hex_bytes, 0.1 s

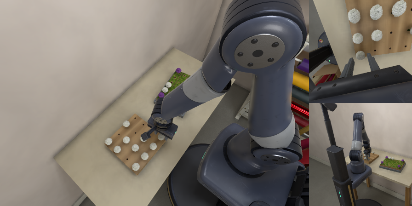R 27 685 251, -1 100 0, -85 -1 52, 41. Base. Camera 770, -1 86 52, 100 1 0

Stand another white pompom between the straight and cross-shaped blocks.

7F67FD83D800800800A04800800800
